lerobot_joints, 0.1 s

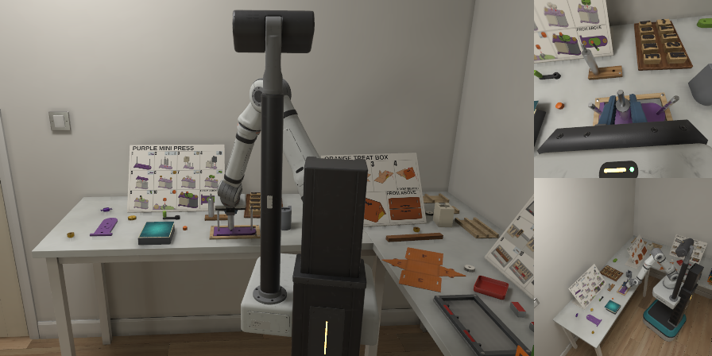R joints -58 29 129 -116 37 -26, 441 376 90, 74 17 -65, 22 -98 0, 23. Torso joints 443. Base. Camera -1060 16 711, 94 14 -30, 15 -99 1
{"j1.pos": -57.6, "j2.pos": 29.2, "j3.pos": 128.9, "j4.pos": -116.0, "j5.pos": 36.7, "j6.pos": -25.8, "grip.pos": 21, "t1.pos": 443.4, "forward.pos": 0.0, "left.pos": 0.0, "turn_left.pos": 0.0}

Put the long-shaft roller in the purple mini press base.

{"j1.pos": -57.6, "j2.pos": 29.4, "j3.pos": 128.9, "j4.pos": -116.3, "j5.pos": 36.8, "j6.pos": -25.4, "grip.pos": 0, "t1.pos": 443.5, "forward.pos": 0.0, "left.pos": 0.0, "turn_left.pos": 0.0}
